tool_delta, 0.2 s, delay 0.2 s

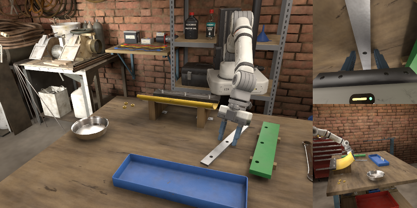R 243 513 748, -28 91 -31, 74 0 -67, 46. Base. Camera 529, -2 43 90, 100 4 0

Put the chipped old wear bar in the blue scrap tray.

R493500484500500500531
